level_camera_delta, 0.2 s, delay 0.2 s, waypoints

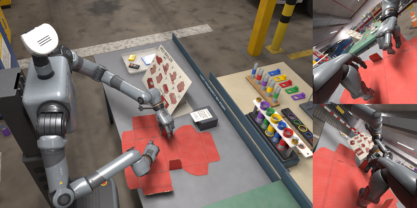R -29 1275 878, 14 92 36, 33 -39 86, 30, tips 18 14 108, 27 78 109, 6 44 75, -13 41 66. L 51 1243 1000, 15 97 -20, -56 25 79, 44, tips 17 -5 123, 27 -86 125, 6 -44 75, -13 -40 66. Base. Camera 1353, 0 71 70, 100 0 0

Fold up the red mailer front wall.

R413526513500495500501t500500500i499499500m500500500r500500500 L466504470514527514488t500493500i499506500m500500501r500500500 B500500500
